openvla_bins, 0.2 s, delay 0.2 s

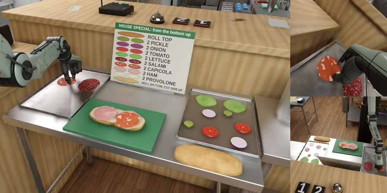R -384 -95 1197, -3 84 55, 13 -54 83, 22, tips 19 27 148, 20 84 150, 8 52 89, -13 48 80. Base. Camera 609, 4 -84 -54

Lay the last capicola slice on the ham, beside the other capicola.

128 128 128 128 128 128 13 128 131 128 128 125 128 128 128 128 128 128 128 128 128 128
